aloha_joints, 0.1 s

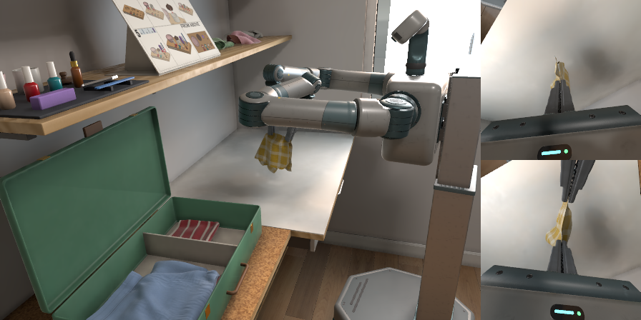R joints 91 13 -77 91 -91 99 -80, 613 23 221, 4 6 -100, 38 92 7, 2. L joints 96 29 -84 133 77 -94 80, 509 66 219, 38 -8 -92, 38 92 8, 2. Torso joints 678. Base. Camera -126 1422 738, 51 -77 -38, -85 -52 -7
[1.681, 0.505, -1.474, 2.323, 1.338, -1.634, 1.396, 0.02, 1.583, 0.231, -1.346, 1.580, -1.587, 1.728, -1.399, 0.01, 0.678, 0.000, 0.000, 0.000]

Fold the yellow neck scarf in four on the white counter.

[1.681, 0.542, -1.476, 2.326, 1.337, -1.591, 1.226, 0.00, 1.572, 0.278, -1.333, 1.648, -1.597, 1.710, -1.232, 0.01, 0.686, 0.000, 0.000, 0.000]
